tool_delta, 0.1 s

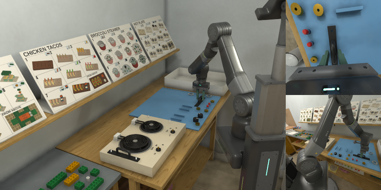R 382 787 1756, 0 100 0, -87 0 50, 29. Base. Camera 830, -1 39 92, 100 3 0

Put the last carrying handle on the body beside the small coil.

R500500500500499500471
